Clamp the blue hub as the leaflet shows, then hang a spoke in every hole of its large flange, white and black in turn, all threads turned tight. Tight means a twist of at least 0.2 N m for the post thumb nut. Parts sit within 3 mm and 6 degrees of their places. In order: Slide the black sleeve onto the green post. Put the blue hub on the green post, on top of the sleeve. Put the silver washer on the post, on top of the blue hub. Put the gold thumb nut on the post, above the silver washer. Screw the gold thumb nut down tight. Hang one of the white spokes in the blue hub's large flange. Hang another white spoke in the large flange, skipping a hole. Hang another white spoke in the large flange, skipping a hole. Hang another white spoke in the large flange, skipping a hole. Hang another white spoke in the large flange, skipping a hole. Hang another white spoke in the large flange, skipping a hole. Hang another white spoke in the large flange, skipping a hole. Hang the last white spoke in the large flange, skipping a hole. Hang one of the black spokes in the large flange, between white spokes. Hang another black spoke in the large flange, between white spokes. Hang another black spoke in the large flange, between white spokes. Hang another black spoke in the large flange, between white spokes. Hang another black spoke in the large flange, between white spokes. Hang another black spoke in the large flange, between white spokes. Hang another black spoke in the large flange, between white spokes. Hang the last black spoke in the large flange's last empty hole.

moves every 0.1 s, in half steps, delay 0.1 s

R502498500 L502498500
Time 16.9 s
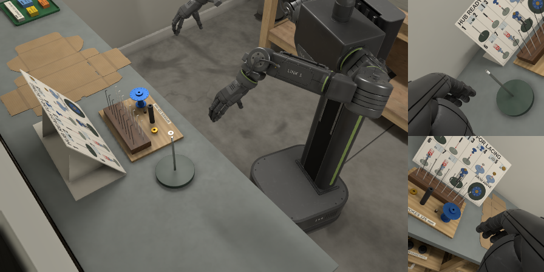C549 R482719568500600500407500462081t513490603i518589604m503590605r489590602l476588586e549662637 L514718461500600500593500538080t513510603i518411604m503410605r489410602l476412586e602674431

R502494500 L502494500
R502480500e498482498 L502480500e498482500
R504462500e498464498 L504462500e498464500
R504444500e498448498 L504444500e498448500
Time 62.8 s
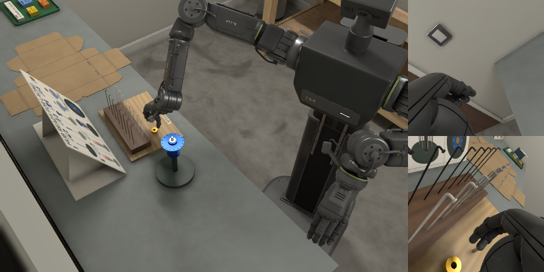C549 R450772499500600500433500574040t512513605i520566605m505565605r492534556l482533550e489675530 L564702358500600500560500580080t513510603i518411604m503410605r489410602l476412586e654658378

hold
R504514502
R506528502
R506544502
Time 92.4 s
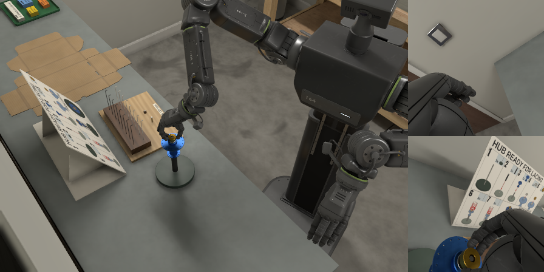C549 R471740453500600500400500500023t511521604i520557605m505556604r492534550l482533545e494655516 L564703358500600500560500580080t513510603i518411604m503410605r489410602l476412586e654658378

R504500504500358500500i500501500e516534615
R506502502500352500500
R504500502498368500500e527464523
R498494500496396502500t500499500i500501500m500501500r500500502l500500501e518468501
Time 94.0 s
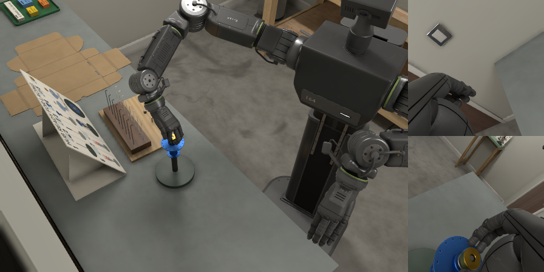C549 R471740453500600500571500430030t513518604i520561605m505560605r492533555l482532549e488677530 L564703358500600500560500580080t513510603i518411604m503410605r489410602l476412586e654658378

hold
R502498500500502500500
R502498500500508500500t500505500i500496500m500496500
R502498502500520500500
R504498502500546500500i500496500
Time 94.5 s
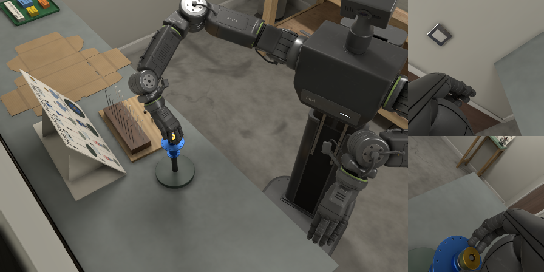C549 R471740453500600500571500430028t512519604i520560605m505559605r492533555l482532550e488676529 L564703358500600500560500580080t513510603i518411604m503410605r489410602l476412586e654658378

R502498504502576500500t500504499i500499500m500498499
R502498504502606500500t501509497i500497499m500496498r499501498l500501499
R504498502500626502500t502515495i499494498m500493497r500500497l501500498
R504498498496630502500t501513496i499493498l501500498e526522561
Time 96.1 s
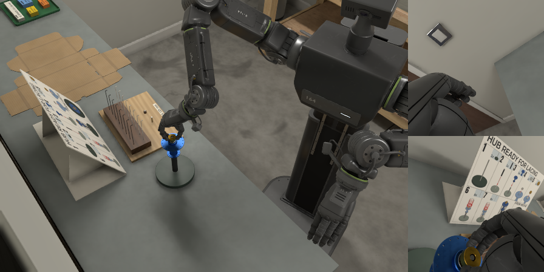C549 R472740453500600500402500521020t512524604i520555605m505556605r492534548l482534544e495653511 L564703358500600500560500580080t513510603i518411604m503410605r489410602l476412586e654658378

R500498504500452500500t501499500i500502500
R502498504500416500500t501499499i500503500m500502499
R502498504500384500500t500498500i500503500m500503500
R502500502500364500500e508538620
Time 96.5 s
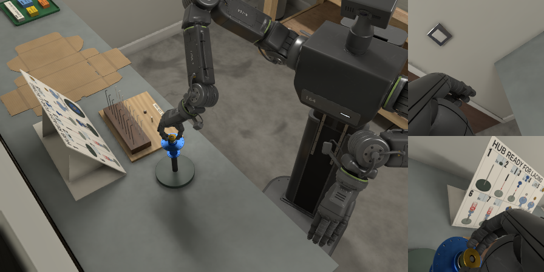C549 R471740453500600500400500492024t513521604i520558605m505558605r492534549l482533545e495655522 L564703358500600500560500580080t513510603i518411604m503410605r489410602l476412586e654658378

R504502502500352500500t500499500e521516597
R506500502498360500500t500499500i500501500r500500502l500500501
R504496500498384500500t500499500i500501500m500501500e528454499
R498492498496412502500t500499500l500501503e510484504
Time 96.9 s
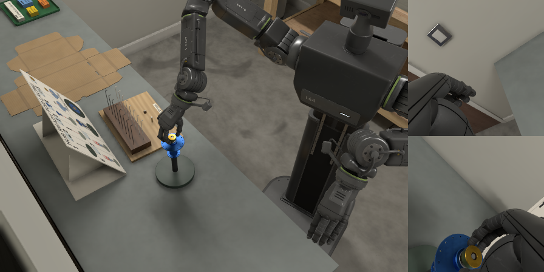C549 R472741454501600502438503422027t513520604i520559605m505560605r492534550l482533545e499655533 L564702359500600500560500580080t513510603i518411604m503410605r489410602l476412586e654658378

R494492496494430504500t500499500r499500502l500500503e484558543
R496494500496434502500e469622573
R500498502498418500500r500500502
R502500504500394500500t500499500r500500502l500500501
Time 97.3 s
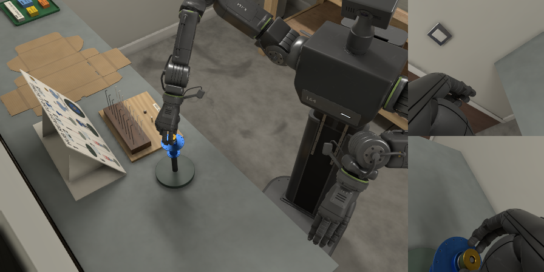C549 R471740453500600501476501403029t513519604i520560605m505560605r491534552l482533548e495669541 L564703358500600500560500580080t513510603i518411604m503410605r489410602l476412586e654658378

R502498504500378500500
R504496504498376500500r500500502l501500501
R506496498496388498500
R508496496496408498500
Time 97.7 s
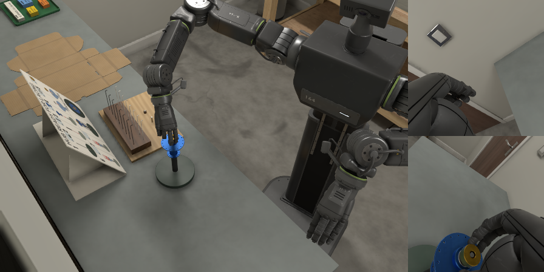C549 R471740454499600501542502409030t513518604i520560605m505560605r492534555l482533549e490678536 L563703358500600500560500580080t513510603i518411604m503410605r489410602l476412586e654658378

R506498496498440498500t500504500m500495500l500500501
R504498500498476500500
R502498502500516500500t500504500
R502498502500556502500t500503500i500497500
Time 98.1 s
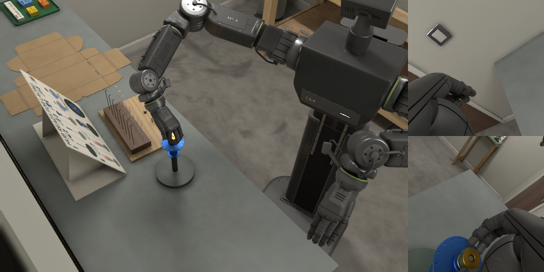C549 R471740453500600500568500427025t513521604i520560605m505556605r492534555l482533550e489677531 L564703358500600500560500580080t513510603i518411604m503410605r489410602l476412586e654658378

R502500504502592502500t501508498i499494499m500497498r500500498l500500498
R504498502500622502500t501514496i499492498m500494497e529512577
R504498500498628500500r500500497l501500498
R504496498494618500500t501511497i499491498m500492497l501500498e529432521
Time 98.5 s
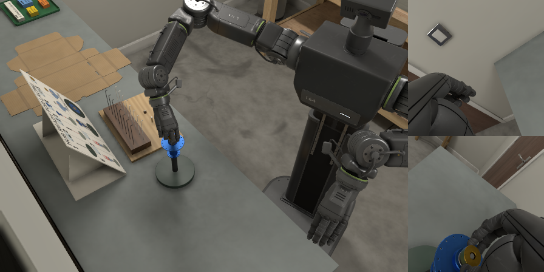C549 R471740453499600502521502402019t513526603i520558605m505556605r492534553l482533549e493678542 L564702358500600500560500580080t513510603i518411604m503410605r489410602l476412586e654658378

R504496498496602500500m500493498r500500498
R506496500498594500500t503513497i499493499r500500498l500500498e523388461
R508498498500596500500t503513496r500500498l500500498e507452474
R506498498498604500500t503511497i499494499m500496499r500500498
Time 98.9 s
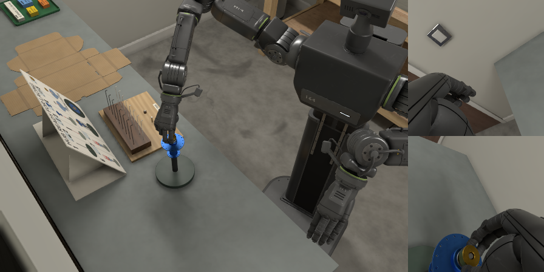C549 R471740453500600502461502408017t511525604i520556605m505554604r492534551l482533546e497663539 L564703358500600500560500580080t513510603i518411604m503410605r489410602l476412586e654658378

R502496500496618502500t505508498i499496499m500497499r500500498l500500498
R502496500496632504500t506505499i499498499m500498500r500500498
R502496498498638504500t505503499m500499500r500501499l500501499e480464391
R502498496500632504500t503502500i499498500e493442366
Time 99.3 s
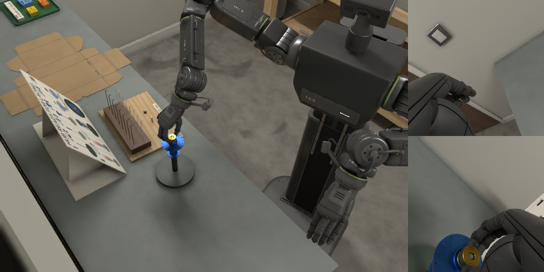C549 R471740454501600500411501454019t512524604i520556605m505554605r492534549l482533544e494662530 L563702359500600500560500580080t513510603i518411604m503410605r489410602l476412586e654658378

R504498496500614502500m499500500r499501501l500501501e507438366
R504498498500592502500t503507499i500498500m500499500
R504498500500564502500t503507499
R502498500500536500500t503505499i500499500m500499500
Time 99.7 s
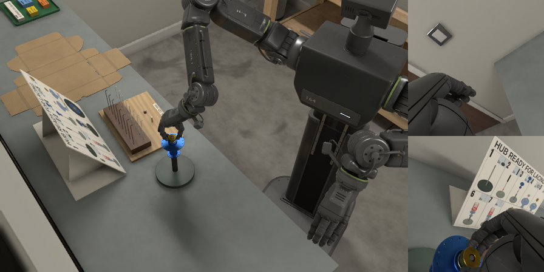C549 R472740453500600500401500516020t512523604i519556605m505555605r491535549l482534545e494654512 L564703358500600500560500580080t513510603i518411604m503410605r489410602l476412586e654658378

Rt503503499r500500501
Rt502502500i500500499m500499500l501499501
R502498500502502500500t502502500r500500502l501499502
Rt501501500m501500500r500499502
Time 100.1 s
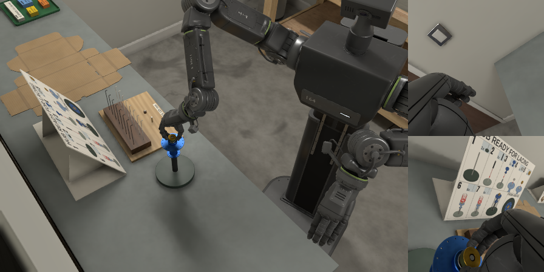C549 R471740453500600499403500526021t512522605i520556605m505555605r491535550l482534546e495654510 L564702358500600500560500580080t513510603i518411604m503410605r489410602l476412586e654658378

Rt502503499
R502498502500500500500t501503499m500499499
R502498502500494500500t500501500m499499500
R502498502500482500500t500499500i500501500m499500500r500501499
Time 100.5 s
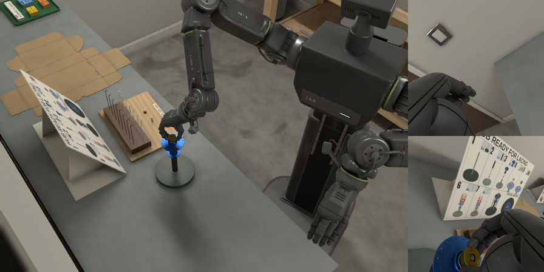C549 R472740453500600500403500526022t513522604i520556604m506556605r491534552l482533547e495654510 L564703358500600500560500580080t513510603i518411604m503410605r489410602l476412586e654658378

R500498502500454500500t500498500m500501500
R500498502500424500500t500498500i500503500m500502500
R500498504500392500500t500497500i500503500m500503500e500528606
R502498504500370500500t500497500m500503500
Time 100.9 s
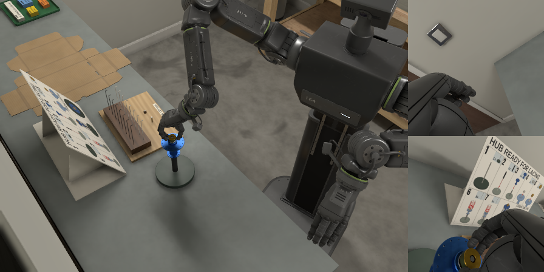C549 R471740453500600500400500497025t513520605i520558604m505557606r491535551l482533547e494656521 L564703358500600500560500580080t513510603i518411604m503410605r489410602l476412586e654658378

R506500504500356500500m500503500r500500502l500500501e516530611
R508502502500354500500t500499500i500500501r500499503
R506500500498374500500i500500501l500500501
R498494498496402502500l500500501e516472501
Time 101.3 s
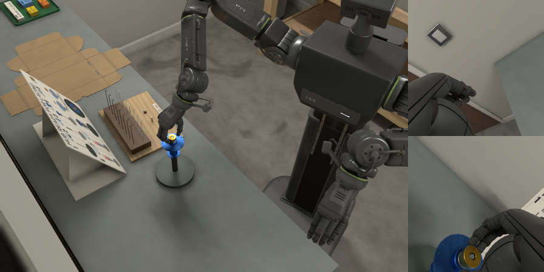C549 R472741453501600502427502432030t513518604i520560605m505561606r492534553l482533548e497659534 L564702359500600500560500580080t513510603i518411604m503410605r489410602l476412586e654658378

R494490498496422502500r500500501l500500501e493542532
R494492498496428502500r500500501l500500501e474622567
R500498500498410500500i500501500l500500501e464666563
R502500506500386500500
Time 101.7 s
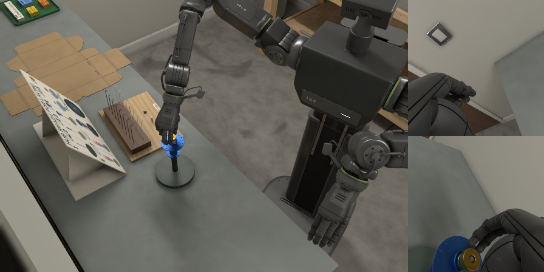C549 R471740452500600501477501403030t513518604i520560605m505561606r492534555l482533549e495671542 L564703358500600500560500580080t513510603i518411604m503410605r489410602l476412586e654658378

R502498508500374498500
R502496502498374498500
R506494494496390498500
R508496494496412498500t500501500i500498500m500498500
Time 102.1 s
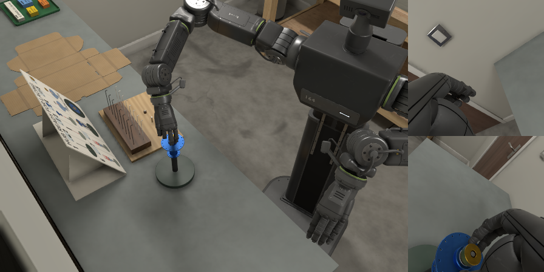C549 R471740454500600502545502411031t513518604i520561605m505561606r492534555l482533550e490678535 L563703358500600500560500580080t513510603i518411604m503410605r489410602l476412586e654658378

R506498498496446500500i500499500m500499500
R504498500498482500500t500506499i500497499m500497499
R502498502500526500500t500503500i500496500m500496500
R502500502502564502500t500503500i500498500m500498500
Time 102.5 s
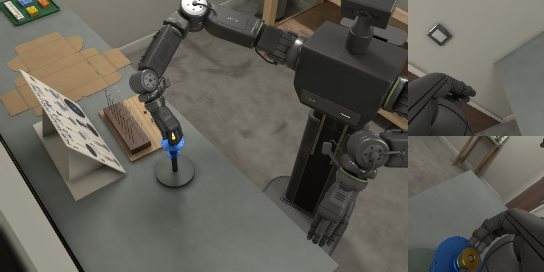C549 R471740453500600500569499428028t513519604i520559605m505560605r492534555l482533550e489677530 L564703358500600500560500580080t513510603i518411604m503410605r489410602l476412586e654658378

R502500504502598502500t500499500i500501500
R504498502500622502500t500501500i500499500m500498500
R504496500496630500500t501508498i500495499m500495498r500500499l501500499
R506496496494628500500t501514496i499491498m500491497r500500497l501500498e523496543
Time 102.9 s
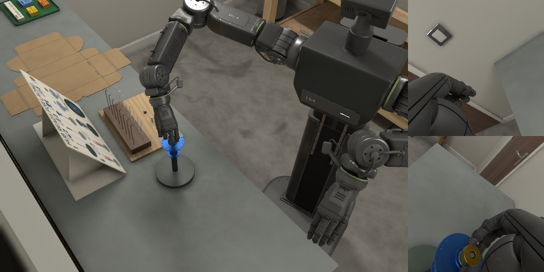C549 R471740454499600502518503402024t513522604i520559605m505558606r492534555l482533550e493681544 L564702358500600500560500580080t513510603i518411604m503410605r489410602l476412586e654658378

R506496496496624500500t501514496i499491498m500491497e511484516
R504496498498628500500t501513496m500492497l500500498
R502496500498636502500t502514496r500500498l500500498
R502494500498644504500t503513496r500500498
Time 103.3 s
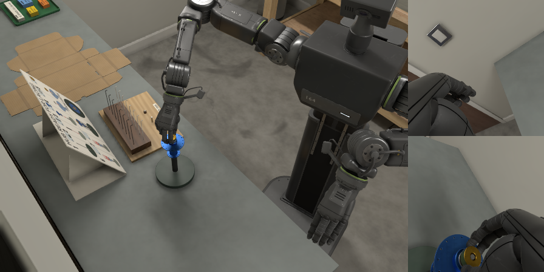C549 R471741453501600502447502415019t512525604i520556605m505556605r492534552l482533547e494677544 L563702358500600500560500580080t513510603i518411604m503410605r489410602l476412586e654658378

R502496498498646504500t502511497i499494499m500493498r500500498l500500498e482406381
R502496498498638504500t501509498i498495499m500494499r500500498e489402358
R502496498498624504500t500507498i498496499m500496499r500500498l500501498e507398346
R502496498498602504500t501505499i499498499m500498499r500501498e521408359
